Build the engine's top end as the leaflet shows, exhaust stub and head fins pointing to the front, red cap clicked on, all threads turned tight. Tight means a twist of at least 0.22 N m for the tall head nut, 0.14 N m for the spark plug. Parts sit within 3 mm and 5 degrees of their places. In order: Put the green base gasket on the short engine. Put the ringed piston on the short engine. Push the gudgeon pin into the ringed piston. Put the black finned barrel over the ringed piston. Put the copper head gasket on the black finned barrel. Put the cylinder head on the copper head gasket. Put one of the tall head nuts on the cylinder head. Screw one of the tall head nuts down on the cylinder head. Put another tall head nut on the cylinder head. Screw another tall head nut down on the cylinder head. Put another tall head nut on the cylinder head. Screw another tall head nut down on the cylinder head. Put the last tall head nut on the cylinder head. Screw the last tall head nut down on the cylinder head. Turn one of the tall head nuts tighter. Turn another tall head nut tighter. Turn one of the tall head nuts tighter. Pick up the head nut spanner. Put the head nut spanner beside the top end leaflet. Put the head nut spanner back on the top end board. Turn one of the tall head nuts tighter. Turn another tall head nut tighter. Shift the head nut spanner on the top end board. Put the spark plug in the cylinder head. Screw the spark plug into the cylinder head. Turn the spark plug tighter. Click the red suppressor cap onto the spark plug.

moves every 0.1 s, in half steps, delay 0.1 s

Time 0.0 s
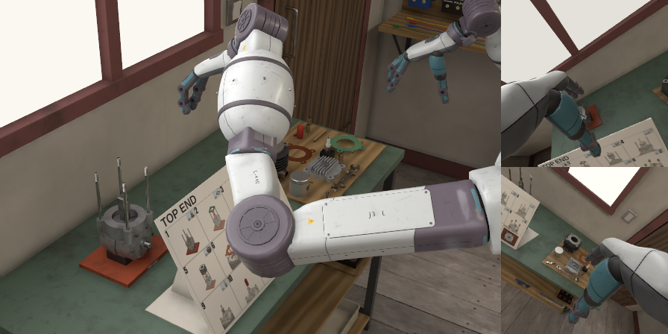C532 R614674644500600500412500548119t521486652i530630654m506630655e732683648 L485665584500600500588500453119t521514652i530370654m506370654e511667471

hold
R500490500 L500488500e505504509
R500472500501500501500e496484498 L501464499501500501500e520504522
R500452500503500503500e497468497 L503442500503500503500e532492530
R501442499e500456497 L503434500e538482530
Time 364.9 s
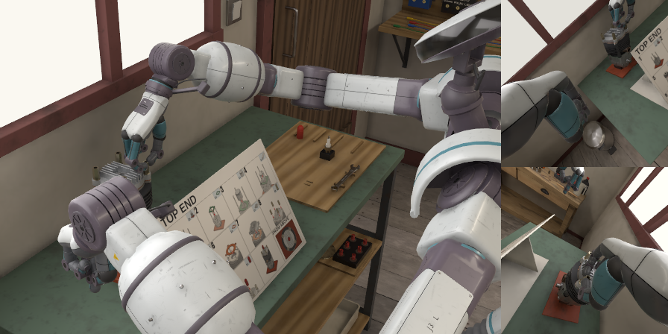C532 R444696577498600497438496422000t524544633i529571636m509556578e548681656 L437689463500600500567500426000t529445600i526439654m508445593e536678380

R501500501500522500500
R502500504500522500500
R502500504500522500500
R503500503500522500500
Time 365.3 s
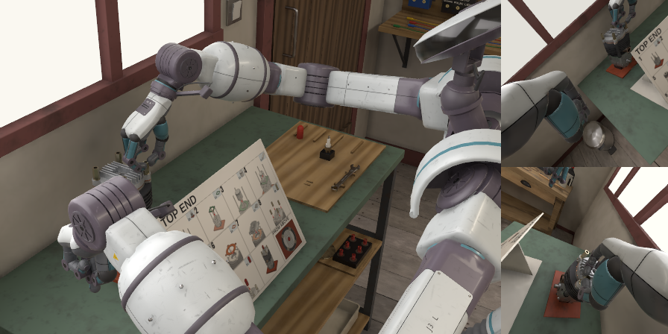C532 R444696577497600497426496433000t524544633i529571636m509556578e550680659 L437689463500600500567500426000t529445600i526439654m508445593e536678380

R503500503501522499500
R503500503501522499500
R503500503500522500500
R503500503500520500500
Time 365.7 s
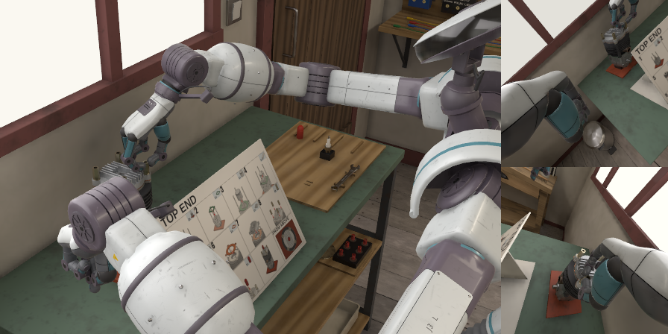C532 R444696577497600498417496444000t524544633i529571636m509556578e551680660 L437689463500600500567500426000t529445600i526439654m508445593e536678380

R502500504501516499500
R502500504501512499500
R503500503500508500500
R501500501500500500500
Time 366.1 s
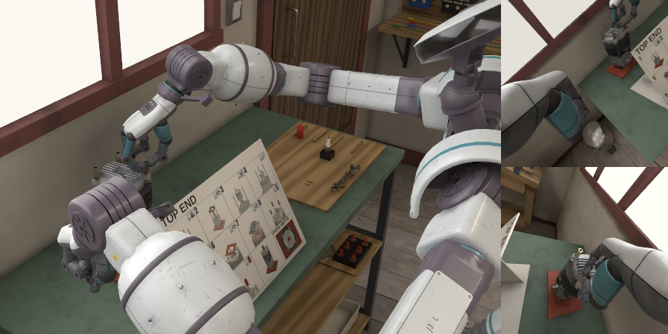C532 R444696577496600498411496454000t524544633i529571636m509556578e551680660 L437689463500600500567500426000t529445600i526439654m508445593e536678380

Rt505517492i502482488
hold
hold
hold
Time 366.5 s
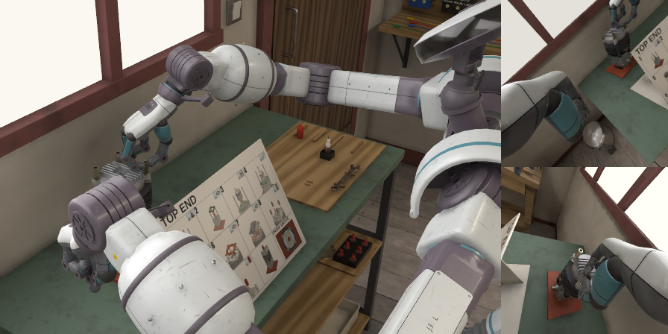C532 R444696577496600498411495454000t524544633i528571636m509556578e551680660 L437689463500600500567500426000t529445600i526439654m508445593e536678380

R500500506501510499500
R500500508501518499500
R500500508501514499500
hold
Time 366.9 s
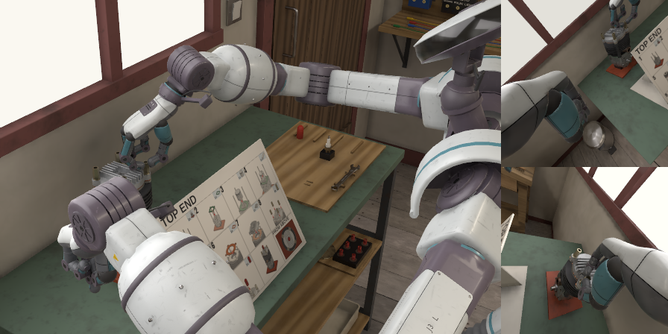C532 R444696577496600498408496460000t524543633i527571636m509556578e551680660 L437689462500600500567500426000t529445600i526439654m508445593e536678380

hold
R502500507500512500500
R503500505501520499500
R503500505501516499500
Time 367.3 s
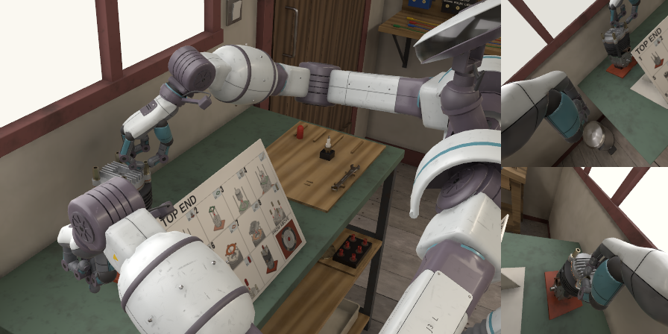C532 R444696577496600498406496466000t524544633i527571636m509556578e551680660 L437689463500600500567500426000t529445600i526439654m508445593e536678380

hold
hold
R502500504500508500500
R502500504500514500500
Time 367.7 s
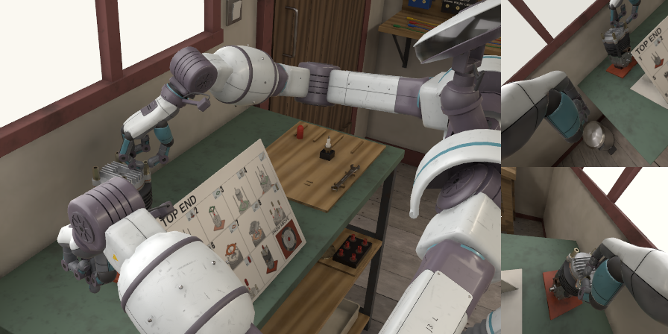C532 R444696577496600499405496470000t524544633i527571636m509556578e551680660 L437689463500600500567500426000t529445600i526439654m508445593e536678380

R502498504501512499500
hold
hold
R502500504500512500500
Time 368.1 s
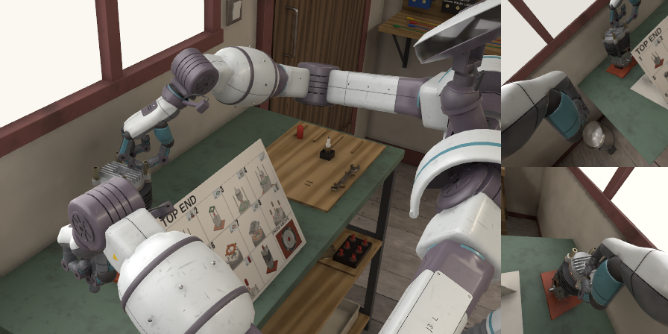C532 R444696577496600499403496476000t524544633i527571636m509556578e550679659 L437689463500600500567500426000t529445600i526439654m508445593e536678380

R500500503501520499500
hold
R502500504500506497500
R502500504
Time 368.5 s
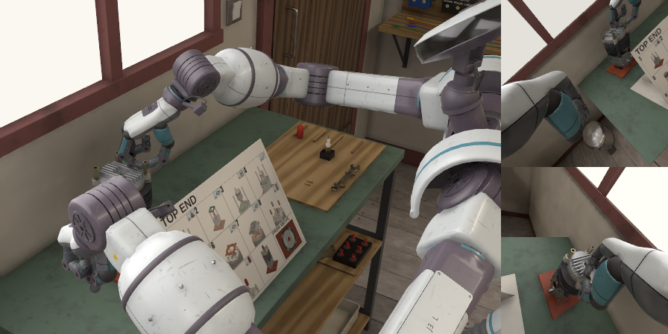C532 R444696577496600499401496484000t524543633i527571636m509556578e549679658 L437689463499600500567500426000t529445600i526439654m508445593e536678380

hold
R502500504501502499500
R501500501501510499500
R501500501501518499500e493490496
R501500501500516500500
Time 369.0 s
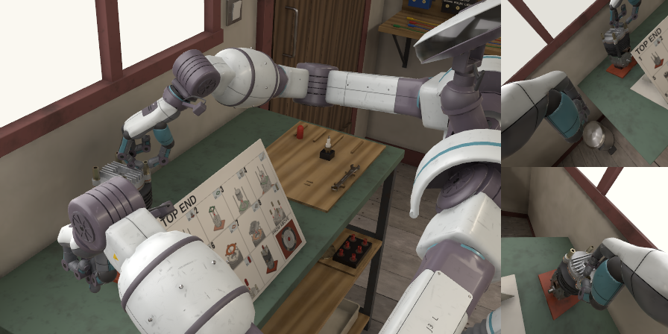C532 R444696577496600499401496487000t524543633i527571636m509556578e549679658 L437689463500600500567500426000t529445600i526439654m508445593e536678380

hold
hold
Rt505513494i503486491
Rt502505498i501495497
Rt500499500i499500500
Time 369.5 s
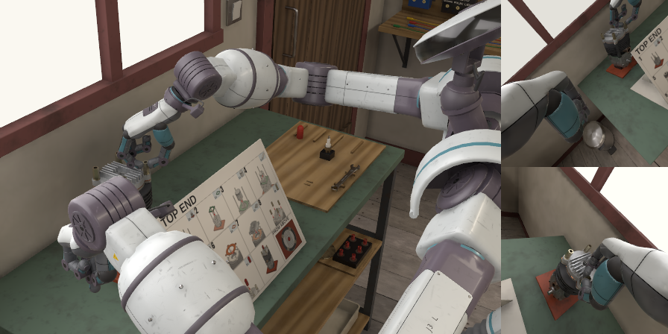C532 R444696577496600499400496494000t524543633i527571636m509556578e549679658 L437689463500600500567500426000t529445600i526439654m508445593e536678380

Ri499501500
Rt499499500
Rt499499500i500501500
Rt499497500i500503500
Rt499493500i499508499m500499504
Rt500494500m500498509
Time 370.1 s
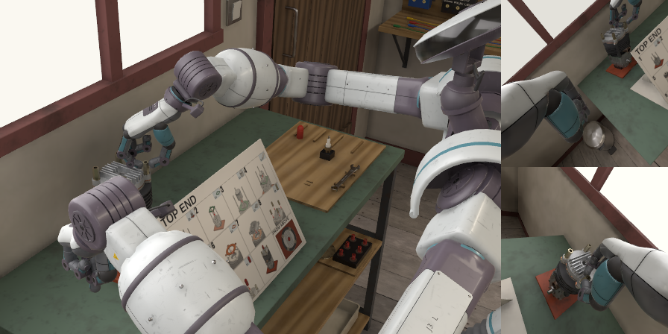C532 R444696577496600500400496494003t524541634i527574636m509556578e549678658 L437689463499600500567500426000t529445600i526439654m508445593e536678380

Rt500497500i499504499m500498509
Rt501501500m500499509
Ri500499500m500500506
hold
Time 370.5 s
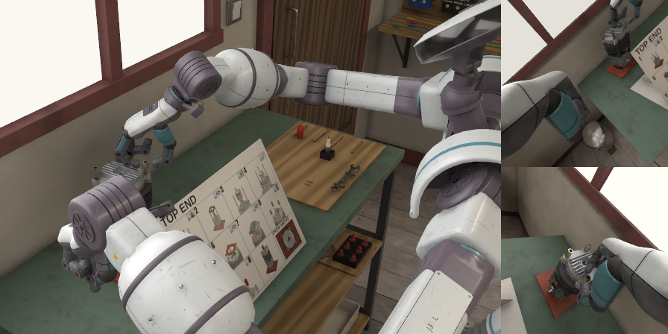C532 R444696577496600500400496494010t523536634i526580635m509554588e549678658 L437689463499600500567500426000t529445600i526439654m508445593e536678380

Ri500499500m500501502
hold
R500494500
R500472500
R497448500500498500500
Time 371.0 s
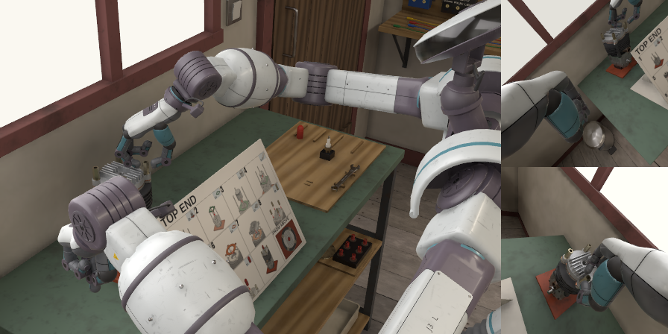C532 R444696577496600499400496494009t524537634i526579635m509555592e548678658 L437689463500600500567500426000t529445600i526439654m508445593e536678380

R491430498501490499500
R483430495501482499500
R473452492500474500500
R467482492500468500500e487484488
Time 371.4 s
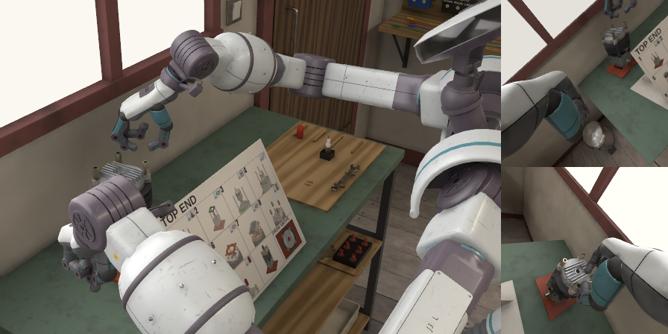C532 R443685577497600500401497489009t524537634i526579635m509555592e545672656 L437689463499600500567500426000t529445600i526439654m508445593e536678380

R464496492500464500500
R464496492499464501500
R464498492497464500500
R464496492497464500500
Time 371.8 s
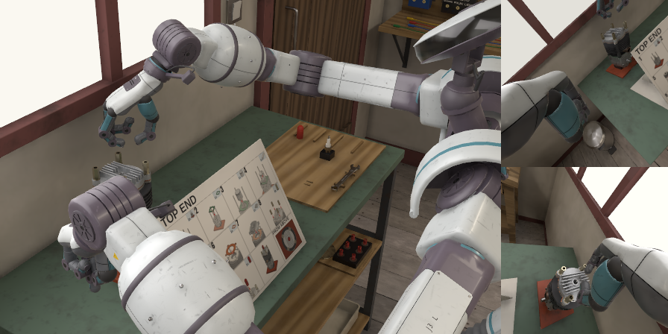C532 R436680574497600500407497463009t524537634i526579635m509555592e542670653 L437689463500600500567500426000t529445600i526439654m508445593e536678380

R464496489499464501500
R464498489499464501500
R465496491500464500500
R464496492500464500500
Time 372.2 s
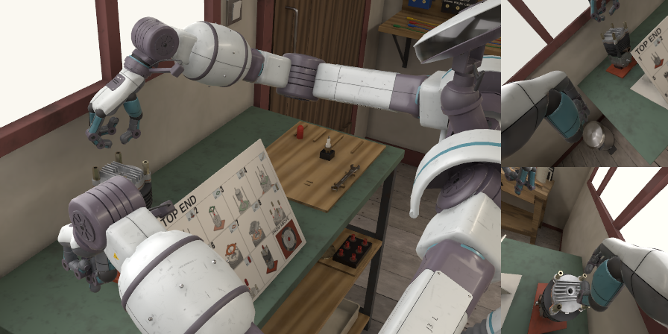C532 R429680573497600498418497442009t524537634i526579635m509555592e537670646 L437689463499600500567500426000t529445600i526439654m508445593e536678380

R465496491500464500500
R465500491500464500500
R468510490500468500500
R473526492500472500500
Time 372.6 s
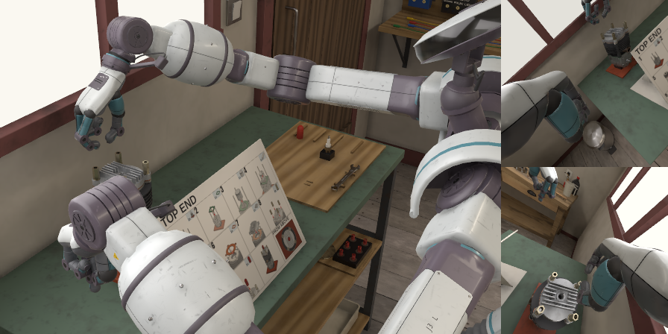C532 R421679571498600497439497421009t524537634i526579635m509555592e530667636 L437689463500600499567500426000t529445600i526439654m508445593e536678380

R483538495500482500500
R493542499e500514494
R499528501
R500510503
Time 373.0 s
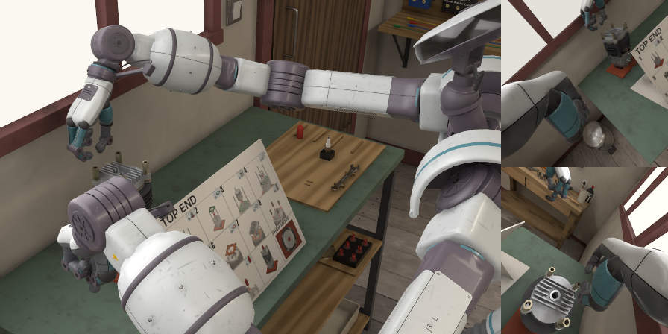C532 R417686569499600497451497413009t524537634i526579635m509555592e527668629 L437689463500600500567500426000t529445600i526439654m508445593e536678380

hold
R501500499
hold
hold
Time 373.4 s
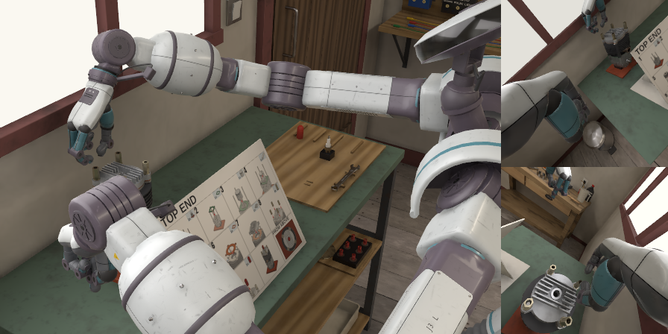C532 R417687569499600497450497413009t524537634i526579635m509555592e527669629 L437689463499600500567500426000t529445600i526439654m508445593e536678380

hold
R500518500501504501500
R500532500500506503500
R500536500
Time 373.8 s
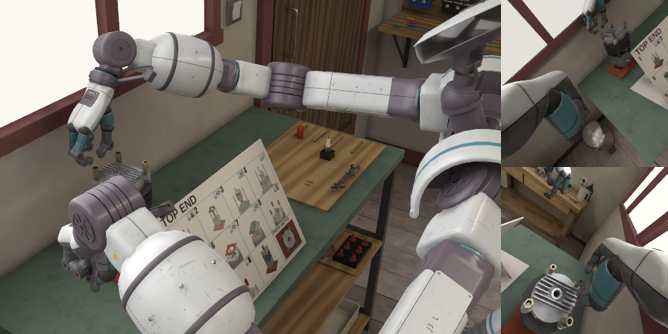C532 R417690569498600498449497414009t524537634i526579635m509555592e528669630 L437689463499600500567500426000t529445600i526439654m508445593e536678380

R499526501
R499522501
R500520500
hold
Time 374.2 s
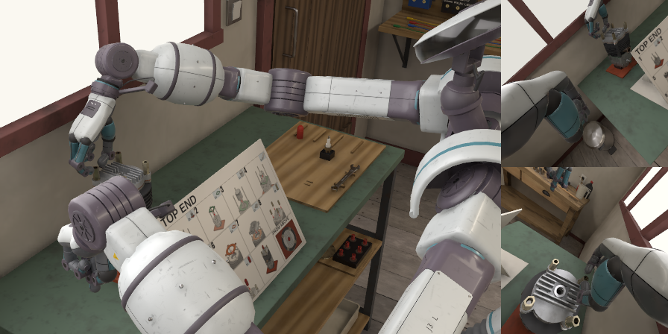C532 R417695570498600497448496415009t524537634i526579635m509555592e529674631 L437689463500600500567500426000t529445600i526439654m508445593e536678380

hold
R500500500
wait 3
Rt500503500i500496500
Rt500504500i501495500
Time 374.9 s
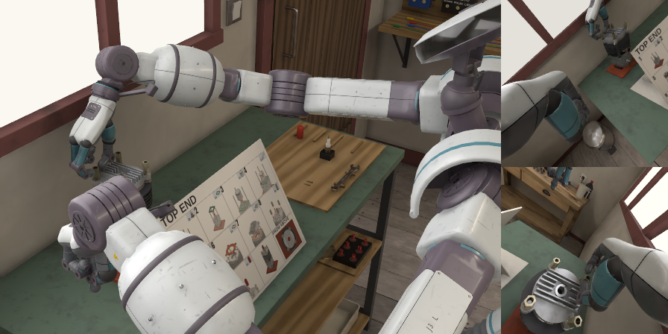C532 R417696569498600497448496415009t524537634i526579635m509555592e529675631 L437689463499600500567500426000t529445600i526439654m508445593e536678380

Ri501495500
Rt500504500i501495500
Ri500495500
Rt500499500i499500500
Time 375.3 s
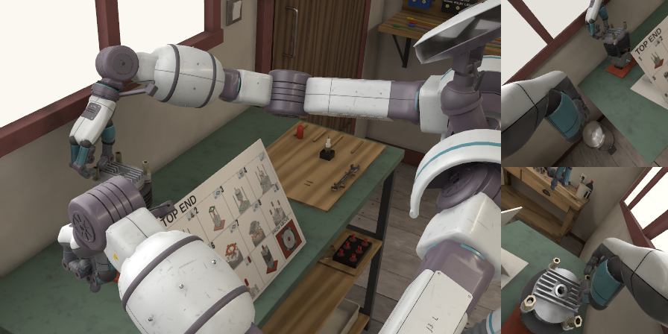C532 R417696569498600497448496415002t524542634i527573636m509555592e529675631 L437689463499600500567500426000t529445600i526439654m508445593e536678380

Rt501504497i501495497m500500499
Rt501510494i502490494m500499496
Rt502515491i503485491
Rt502515493m500500496
Ri503486493m500500496
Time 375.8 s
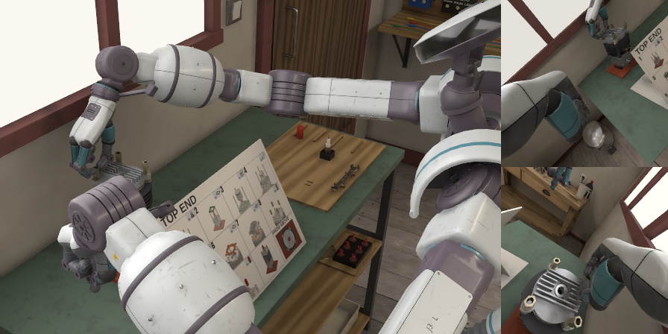C532 R417696569498600497448496415000t524542633i527572635m509554589e529675631 L437689463500600500567500426000t529445600i526439654m508445593e536678380

Rt501510495i502489495m500500496
Rt501508496i502491496m500500496
Ri501492496m500500496
Rm500500496
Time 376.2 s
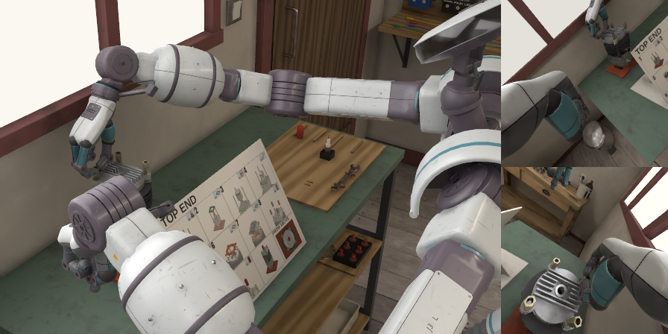C532 R417696569498600497448496415000t524543633i527571635m509554585e529675631 L437689463499600500567500426000t529445600i526439654m508445593e536678380

Rm500500496
Rt501508497m500501497
hold
hold
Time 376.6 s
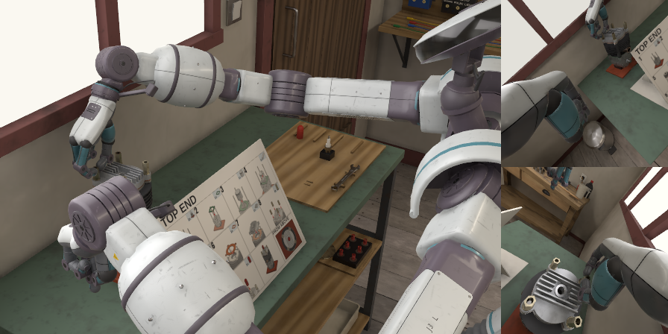C532 R417696569498600497448496415000t524543633i528571635m509554580e529675631 L437689463500600500567500426000t529445600i526439654m508445593e536678380

R501500501500508500500
R501500501500524500500
R501500501500534500500t501508496i501491496m500501499
R501500501500538500500t502510495i501490495e517500529
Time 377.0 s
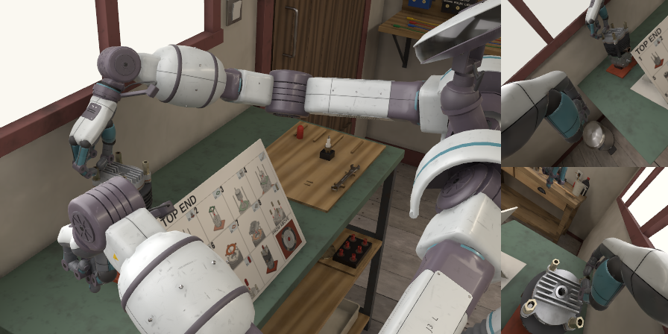C532 R417696569498600497444496417000t524543633i528571635m509555579e530675633 L437689463500600500567500426000t529445600i526439654m508445593e536678380

R501500501500534500500t503512494i502488493
R500500503500528500500t503510496i502490495
R501500501500524500500t503512494i502488493
R501500501500522500500t503513493i502486492
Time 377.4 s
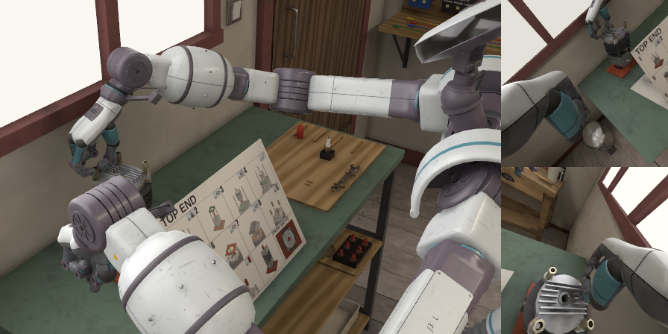C532 R417696569497600498425497433000t523543633i527571635m509556578e533675637 L437689463499600500567500426000t529445600i526439654m508445593e536678380

R501500501500522500500t504515492i503485491
R500500503500522500500t505517491i504483490
R501500501500522500500
R501500501501522501500
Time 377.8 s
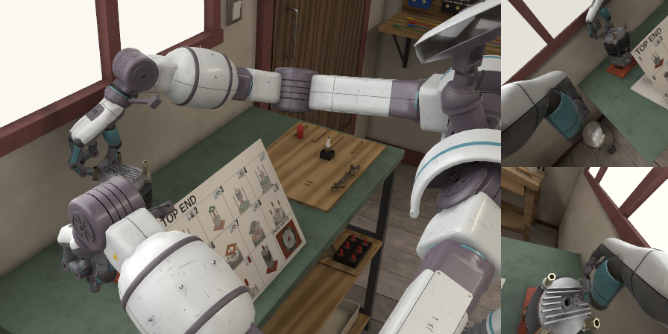C532 R417696569497600498416496446000t523543633i528571635m509556578e534675639 L437689463500600500567500426000t529445600i526439654m508445593e536678380

R501500501501522501500
R503500503501522499500e500490506
R503500503501518499500
R501500501501514499500
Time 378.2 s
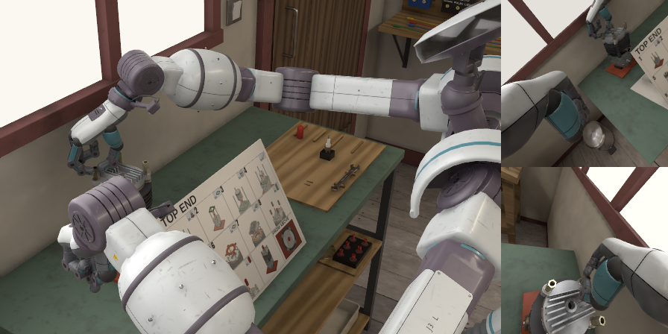C532 R417696569496600499408496460000t523543633i527571635m509556578e534675640 L437689463500600500567500426000t529445600i526439654m508445593e536678380

R503500503500510500500
R503500503500508500500
R503500503501508499500
R501500501501508499500
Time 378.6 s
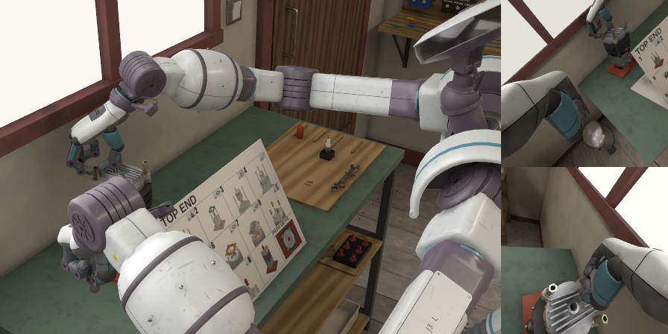C532 R417696569496600499405496469000t522544633i527571635m509556578e534675640 L437689463500600500567500426000t529445600i526439654m508445593e536678380

R501500501501508499500
R503500503501508499500
R500500500500500500500
hold
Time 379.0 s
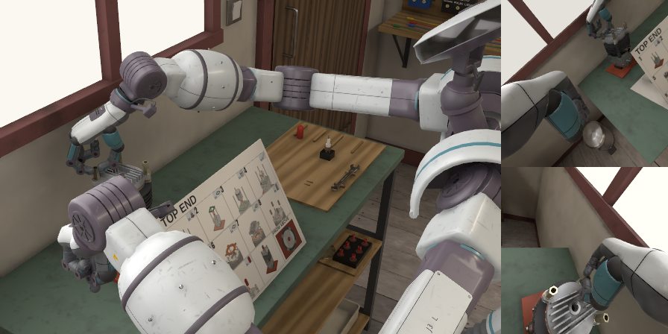C532 R417696569496600499403496474000t522544633i527571635m509556578e534674640 L437689463500600500567500426000t529445600i526439654m508445593e536678380

hold
hold
hold
hold
R501500501501506499500
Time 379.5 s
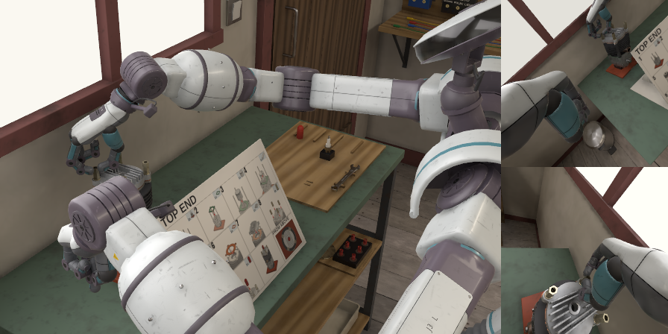C532 R417696569496600499404495473000t522543633i527571635m509556578e534675640 L437689463500600500567500426000t529445600i526439654m508445593e536678380

R503498503501516499500
R503498503501522499500
R503498503501522499500
R504498501501522499500
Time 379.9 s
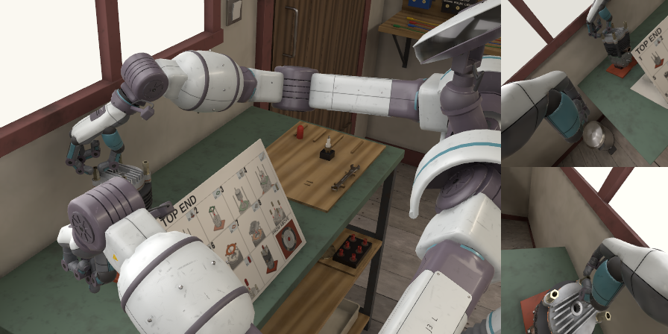C532 R417696569496600499402496483000t522543633i527571635m509556578e534674640 L437689463500600500567500426000t529445600i526439654m508445593e536678380

R501500501500494500500
Rt507516492
hold
hold
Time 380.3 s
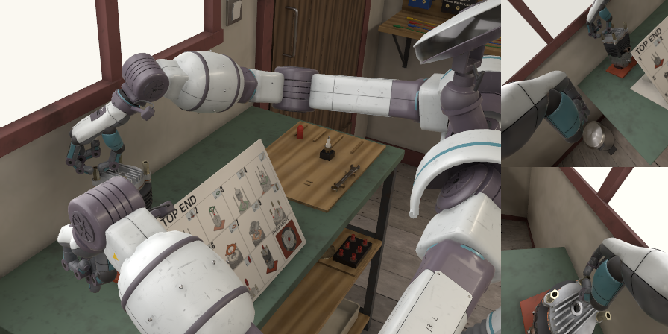C532 R417696569496600499402495481000t523543633i527571635m509556578e534675640 L437689463500600500567500426000t529445600i526439654m508445593e536678380

hold
R503498503501510499500
R503498503501518499500
R504498501501516499500
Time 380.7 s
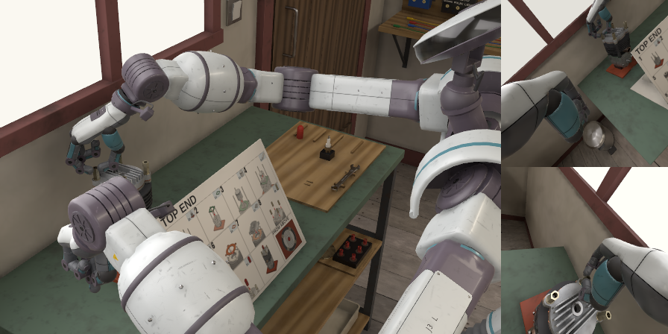C532 R417696569496600500401496485000t523543633i527571635m509556578e534675640 L437689463500600500567500426000t529445600i526439654m508445593e536678380

hold
hold
R503498503501512499500
R501498501501520499500
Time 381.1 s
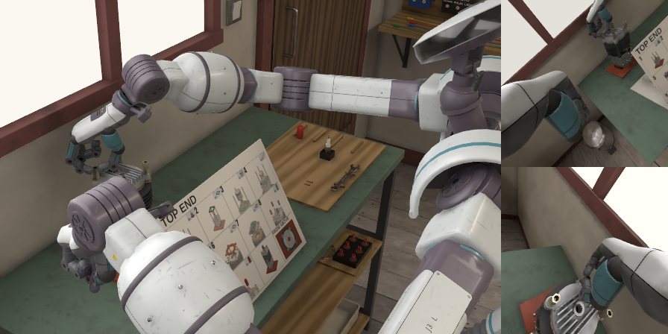C532 R417696569496600500401496490000t522543633i527572635m509556578e533674639 L437689463500600500567500426000t529445600i526439654m508445593e536678380

hold
hold
hold
R500498503501512499500
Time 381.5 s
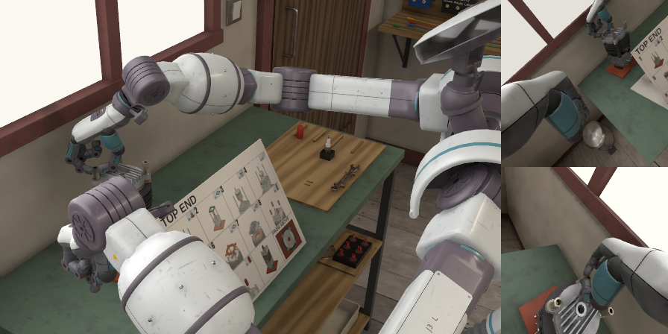C532 R417696569496600500400496498000t523543633i527572636m509556578e533674638 L437689463500600500567500426000t529445600i526439654m508445593e536678380

R501498501501520499500
R501498501500516500500
hold
R500500503
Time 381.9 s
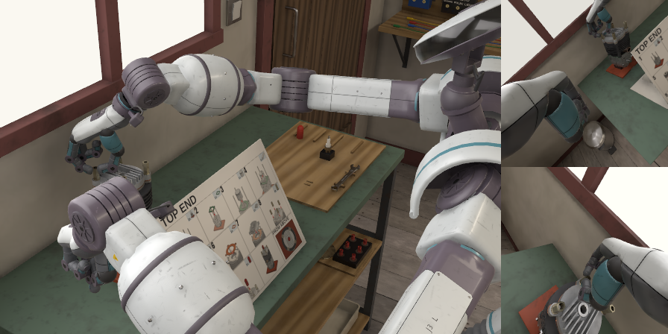C532 R417696569496600501400496507000t523543633i527572636m509556578e532674637 L437689463500600500567500426000t529445600i526439654m508445593e536678380

hold
R501500501500500500500
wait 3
Rt505514494i503484490
Rt502506498i501493497
Rt500499500i499500500
Ri500501500
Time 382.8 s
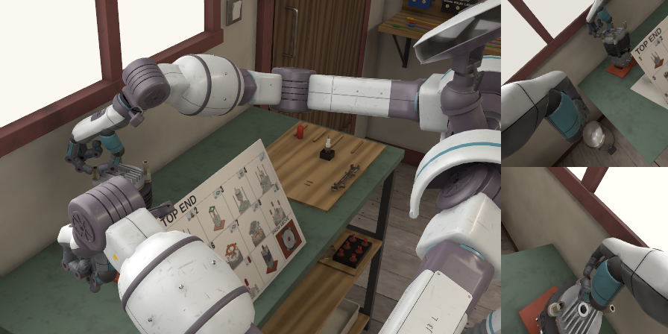C532 R417696569496600501400496507000t524543633i527572636m509556578e532674637 L437689463500600500567500426000t529445600i526439654m508445593e536678380

Ri500501500
Rt499499500i500501500
Rt500497500i500503500
Rt500493500i499507499m500499503
